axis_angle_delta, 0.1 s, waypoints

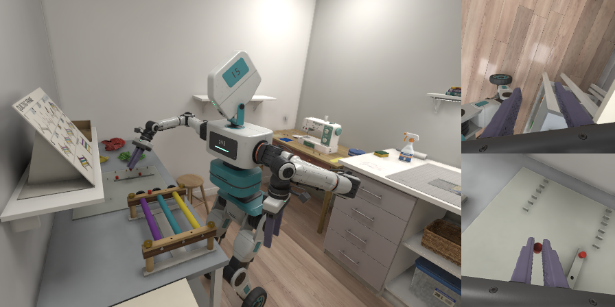R 430 -453 138, 59 11 -80, 16 -99 -1, 15. L 300 450 174, 0 0 -100, 97 26 0, 60. Base. Camera 865 800 709, -65 -67 -35, -73 68 7

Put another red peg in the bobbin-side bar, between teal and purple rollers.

right position: 0.4 2.9 1.0; rotation: 0.18 -0.42 -0.89 0.9; gripper: 0.8
left position: 0.0 -0.1 0.0
base: 0.0 0.0 0.0
